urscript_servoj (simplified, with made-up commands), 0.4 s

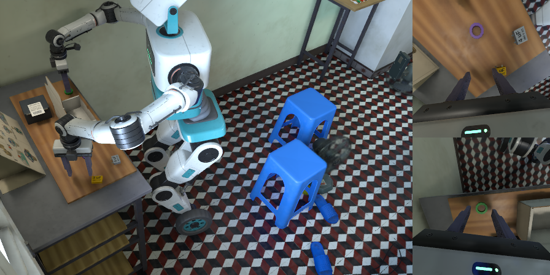R joints 70 48 -77 85 -103 87 -151, 513 -296 767, 0 0 -100, -12 99 0, 63. L joints 102 44 -124 98 -84 64 -50, 469 252 767, 0 0 -100, -99 16 0, 65. Torso joints 291. Base. Camera 308 1195 1923, -23 -65 -73, -96 26 8
right: servoj([1.2277, 0.8350, -1.3452, 1.4916, -1.7953, 1.5229, -2.6306])
right: rq_move(130)
left: servoj([1.7849, 0.7766, -2.1584, 1.7163, -1.4699, 1.1232, -0.8642])
left: rq_move(125)
set_torso([0.291])
set_base([0.000, 0.000, 0.0000])

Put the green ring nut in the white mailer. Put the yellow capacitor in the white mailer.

right: servoj([1.1899, 0.8318, -1.3588, 1.4987, -1.8183, 1.4824, -2.6074])
right: rq_move(120)
left: servoj([1.8105, 0.8597, -2.1839, 1.8517, -1.5325, 1.1176, -0.8000])
left: rq_move(119)
set_base([0.000, 0.000, -0.0001])
